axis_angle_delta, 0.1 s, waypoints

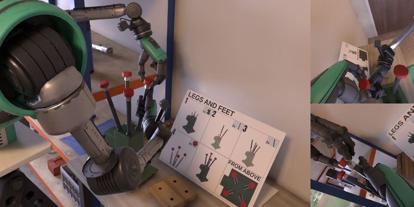R 486 46 318, -13 97 19, 98 15 -14, 0, tips 64 98 77, 23 44 56, 5 45 53, -13 44 53, -28 41 61. L 512 -15 392, -16 13 -98, -28 94 18, 25, tips 15 -27 124, 24 -67 125, 6 -67 125, -10 -41 57, -22 -40 52. Base. Camera -284 -741 897, 66 58 -48, 66 -75 1

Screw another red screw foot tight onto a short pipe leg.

right position: 0.0 0.1 0.0; rotation: -0.98 -0.14 0.13 1.6; thumb: 0.0 -0.2 0.3; index: 0.0 0.2 0.0; middle: 0.0 0.2 -0.1; ring: 0.0 0.2 -0.1; little: 0.0 0.0 -0.1
left position: -0.1 -0.1 0.0; rotation: -0.18 0.13 -0.98 26.4; gripper: 2.8; thumb: 0.0 0.2 0.0; index: 0.0 -0.2 0.0; middle: 0.0 -0.2 0.0; ring: 0.0 0.0 0.1; little: 0.0 0.1 0.1
base: 0.0 -0.1 0.0
